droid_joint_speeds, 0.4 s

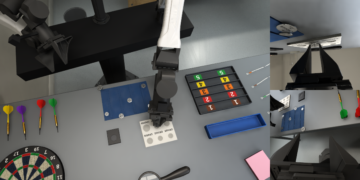R joints 50 -70 162 43 111 -116, 256 -220 113, 70 28 -66, -16 -83 -53, 75. L joints 25 34 98 -3 91 0, 560 71 19, 71 -31 -63, 41 91 0, 21. Camera 665 -49 631, -39 13 -91, 32 95 0

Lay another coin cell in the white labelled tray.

[0.00, 0.00, 0.00, 0.00, 0.00, 0.00, 0.00, 0.01, -0.02, 0.00, 0.03, 0.01, 0.01, 0.64]
